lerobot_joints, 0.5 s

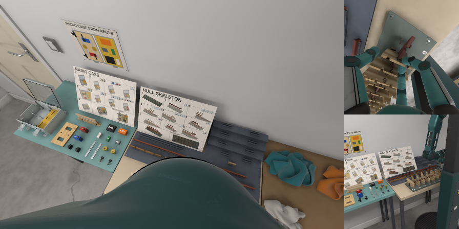R joints 97 -20 112 40 -90 94, 129 -185 880, 0 2 -100, -98 18 0, 39, tips 0 -63 152, 9 5 153, -9 5 154. Torso joints 835. Base. Camera 98 11 1716, 52 9 -85, 16 -99 0
{"j1.pos": 97.1, "j2.pos": -20.2, "j3.pos": 112.0, "j4.pos": 40.0, "j5.pos": -90.3, "j6.pos": 94.3, "grip.pos": 26, "thumb_x.pos": 0.0, "thumb_y.pos": -63.5, "thumb_z.pos": 152.2, "index_x.pos": 8.7, "index_y.pos": 5.0, "index_z.pos": 153.2, "middle_x.pos": -8.7, "middle_y.pos": 5.0, "middle_z.pos": 153.7, "t1.pos": 835.4, "forward.pos": 0.0, "left.pos": 0.0, "turn_left.pos": 0.0}

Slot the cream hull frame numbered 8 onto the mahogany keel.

{"j1.pos": 97.1, "j2.pos": -20.2, "j3.pos": 111.8, "j4.pos": 40.1, "j5.pos": -90.0, "j6.pos": 94.1, "grip.pos": 34, "thumb_x.pos": 0.0, "thumb_y.pos": -62.7, "thumb_z.pos": 152.5, "index_x.pos": 15.7, "index_y.pos": 9.0, "index_z.pos": 153.2, "middle_x.pos": -15.7, "middle_y.pos": 9.0, "middle_z.pos": 153.7, "t1.pos": 835.4, "forward.pos": 0.2, "left.pos": 0.0, "turn_left.pos": 0.0}
